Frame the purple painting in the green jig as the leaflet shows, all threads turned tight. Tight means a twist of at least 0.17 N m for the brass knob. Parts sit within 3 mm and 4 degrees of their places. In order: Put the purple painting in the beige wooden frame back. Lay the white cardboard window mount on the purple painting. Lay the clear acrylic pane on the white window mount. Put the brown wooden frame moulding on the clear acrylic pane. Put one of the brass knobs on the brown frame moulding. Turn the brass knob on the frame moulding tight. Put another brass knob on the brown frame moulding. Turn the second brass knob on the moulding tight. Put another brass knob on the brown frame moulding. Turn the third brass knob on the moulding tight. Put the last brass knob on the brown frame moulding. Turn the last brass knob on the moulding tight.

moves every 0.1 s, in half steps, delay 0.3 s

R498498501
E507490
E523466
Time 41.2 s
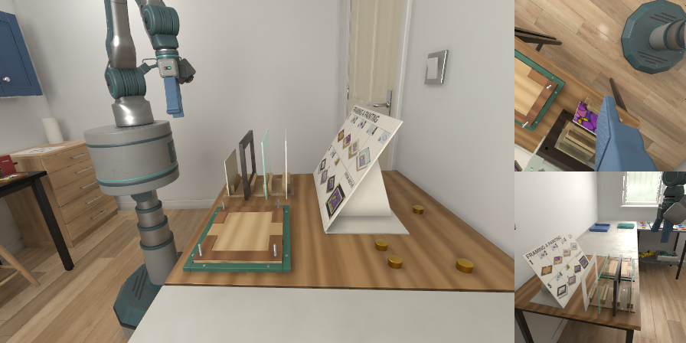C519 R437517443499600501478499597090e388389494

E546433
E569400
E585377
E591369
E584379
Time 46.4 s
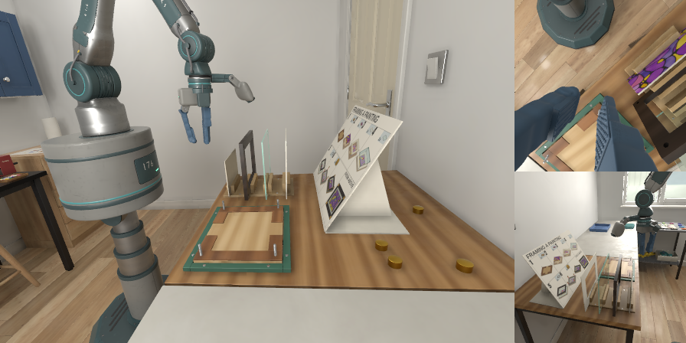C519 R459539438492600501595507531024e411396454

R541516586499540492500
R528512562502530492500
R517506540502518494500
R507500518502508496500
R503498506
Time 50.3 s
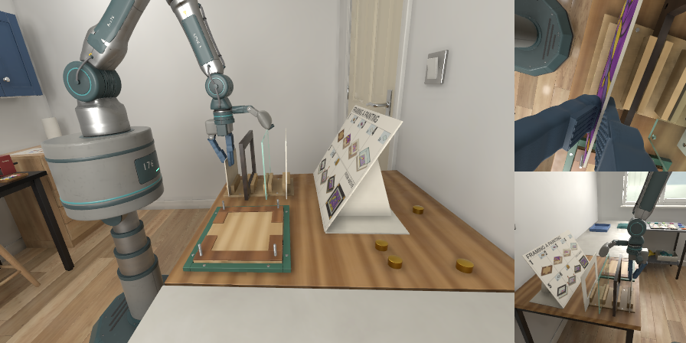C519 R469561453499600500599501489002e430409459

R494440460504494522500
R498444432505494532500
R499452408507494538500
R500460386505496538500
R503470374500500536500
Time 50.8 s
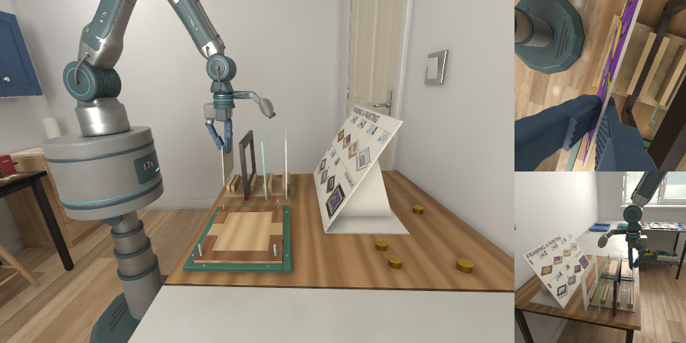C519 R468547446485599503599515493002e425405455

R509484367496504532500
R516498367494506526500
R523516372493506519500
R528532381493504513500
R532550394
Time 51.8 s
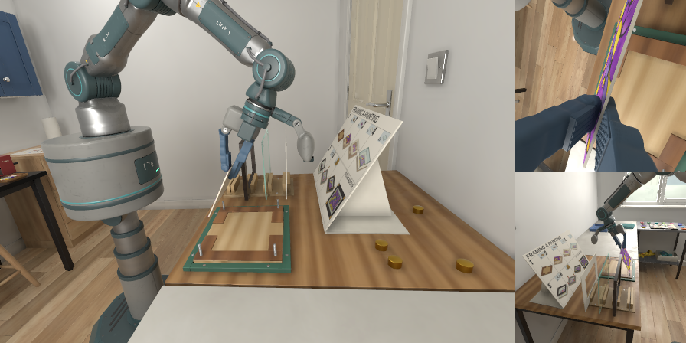C519 R479554389451587505587549490002e443441423

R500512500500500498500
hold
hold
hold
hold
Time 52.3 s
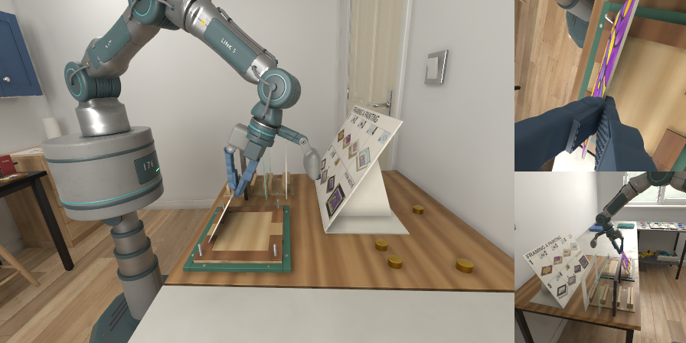C519 R481560386453588505588547491000e444447421

hold
R498496502500500500518
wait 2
R498498502
hold
R496500504
R494502505500500502500
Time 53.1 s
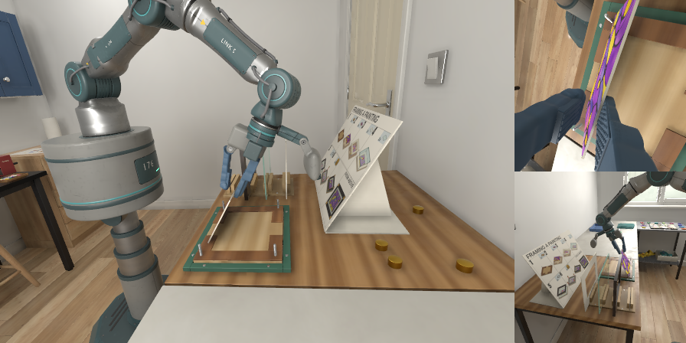C519 R481560386453588505588547491018e444447421

R493506507
R491510511500500504500
R491508515
R494506519500502504500
R496502521
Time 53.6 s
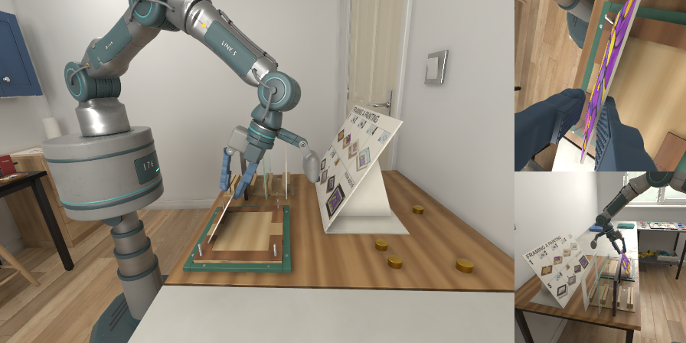C519 R480562387451587506587549491018e445448421

R496502521500502504500
R496500521
R498500518500502502500
R498498514
R497498510500500502500
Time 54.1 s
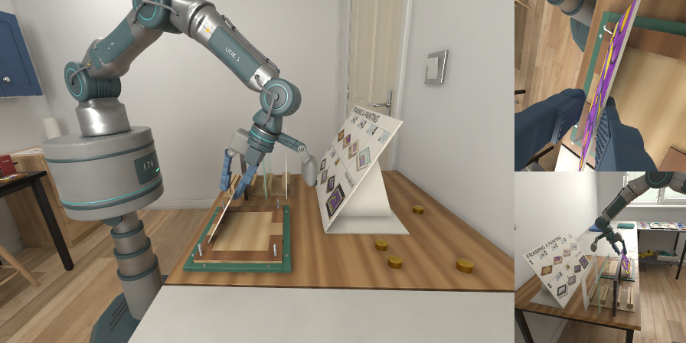C519 R479563391449586506585552490018e446449423

hold
hold
hold
hold
hold
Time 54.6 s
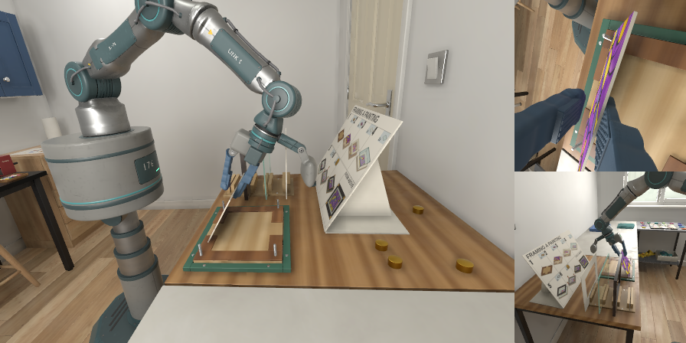C519 R479564393448585507584553490018e447449424

R498496504
hold
hold
hold
R498498502498500500482
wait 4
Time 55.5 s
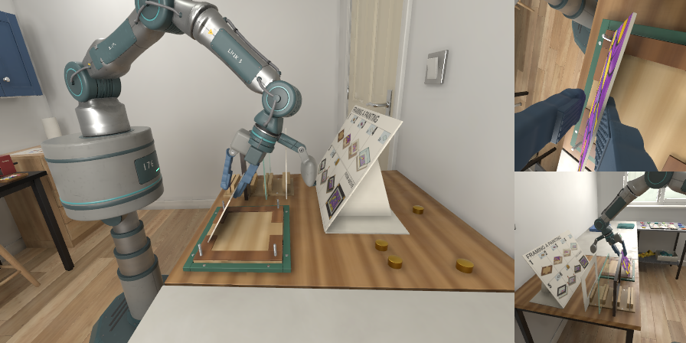C519 R479564394448585506584553489008e447449424

hold
R498496502
R500492502
R504490498
R505486491500500498500
R506484485500500496500
R506482479499498492500
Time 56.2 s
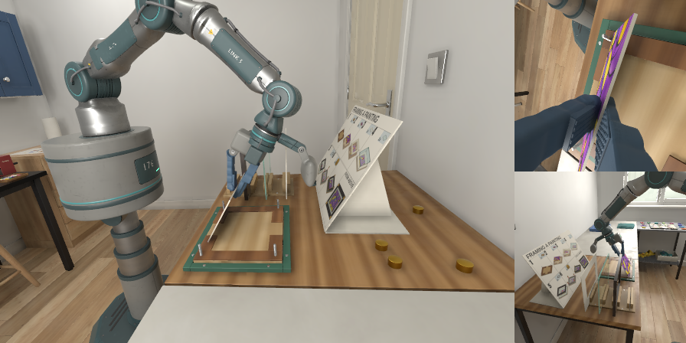C519 R479563394448585506584553489002e447449424

R505486477499498492500
R504490479499498494500
R501494488500498496500
R500496496
hold
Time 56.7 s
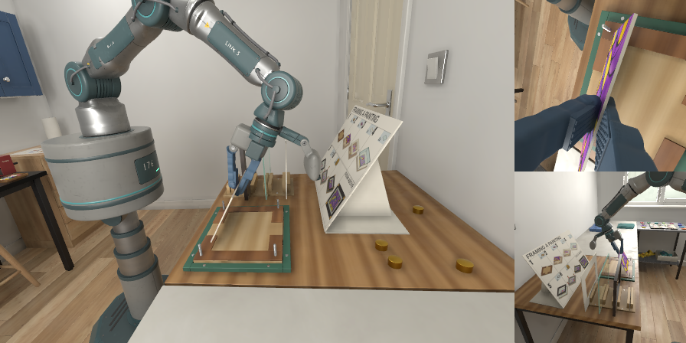C519 R481560388452587505587549490002e445447422

hold
hold
E500512
E500537
E500572
E500604
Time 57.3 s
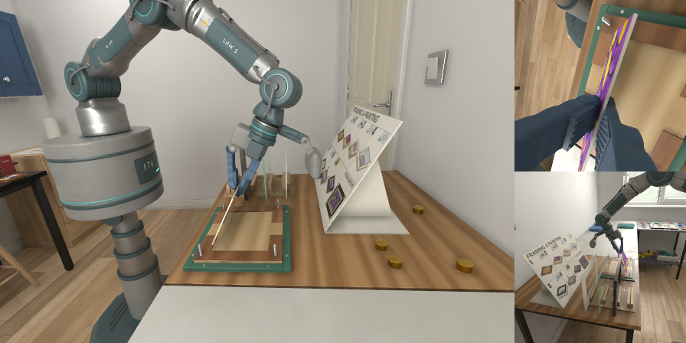C519 R482560387453588505588547491002e445447422

E500625
E500628
E500614
E500583
hold
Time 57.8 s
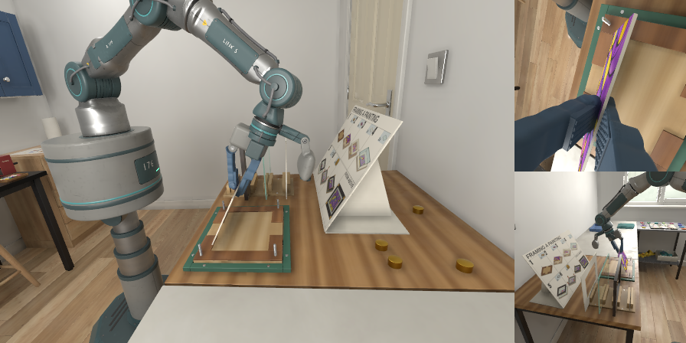C519 R482560387453588505588547491002e445447422

hold
hold
hold
hold
hold
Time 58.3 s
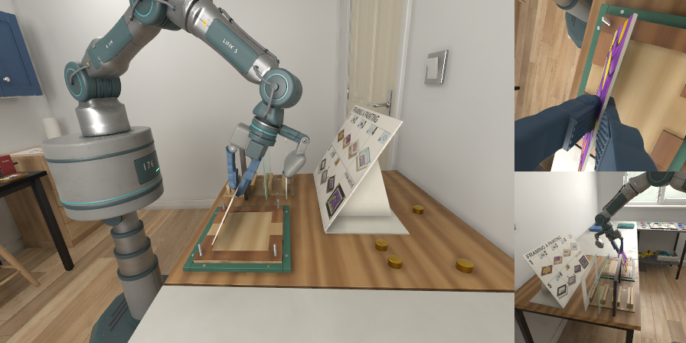C519 R482560387453588505588547491002e445447422

hold
R498502500
R498508500
R498512498
R496514500
R494510501
R492506503
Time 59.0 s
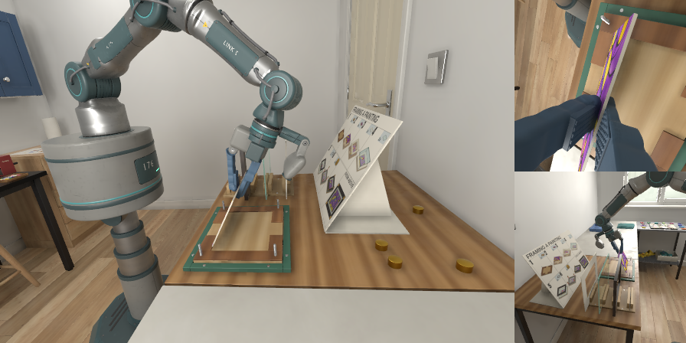C519 R482562387453588505588548491002e445448421

R494500503
R494500505500500500510
R494500503500500500508
hold
hold
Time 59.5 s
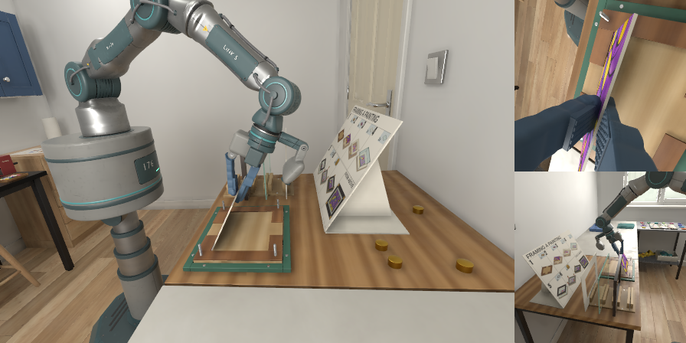C519 R481564387453588505588547491002e445449421

R500496502500500500506
R508502501
R518508502500500500518
R530514501
R538520498500502498507
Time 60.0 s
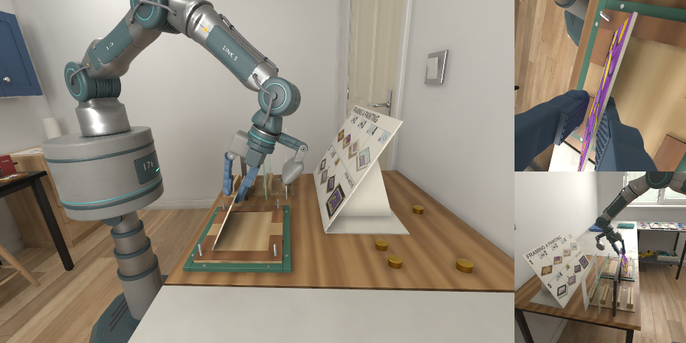C519 R481564387453588505588548491016e445450421

R540526496500502496500
R538532496499500494500
R536534498499500494500
R532534501499500492500
R526534499499500490500
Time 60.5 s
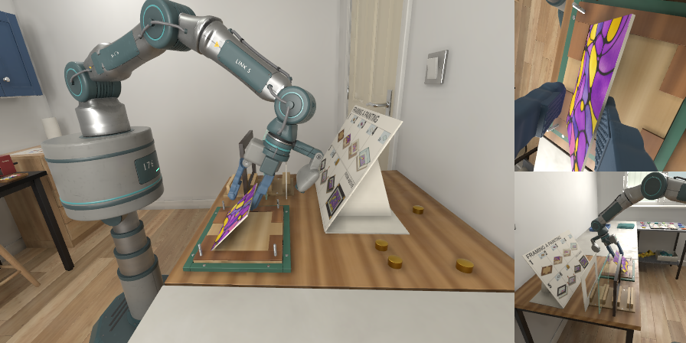C519 R491571386454589505588546490038e449462421

R520532500499500490503
R516530500499500492500
R512526501499500492500
R512516501497500492500
R508506501497500494500
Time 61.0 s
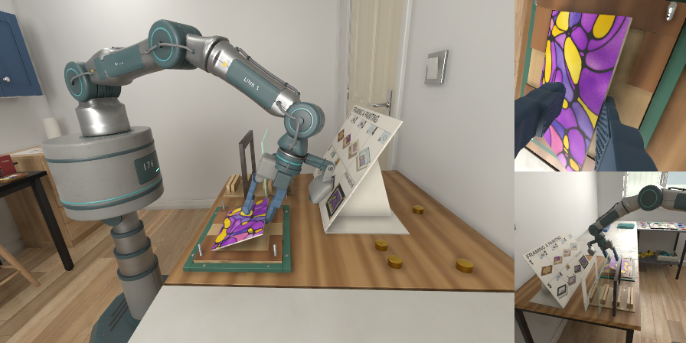C519 R498580385460591505591540490040e451473421

R508500501499500494500
R506494501
R502482502500500496500
R498470502500500496500
R492460503499500490500
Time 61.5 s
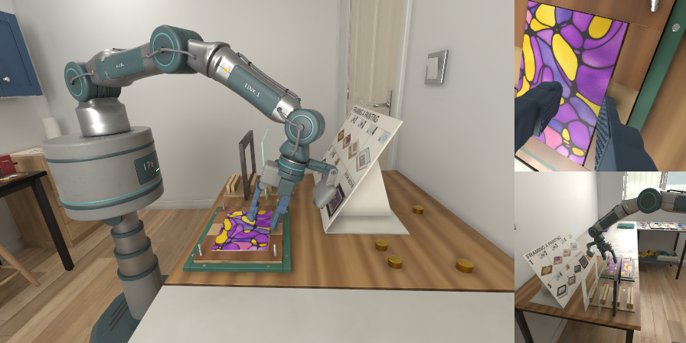C519 R501583385465593504593536490041e451474421

R486458502498500486500
R480454502498500480500
R478454504498500478500
R480456504498500480500
R485466506498500486500
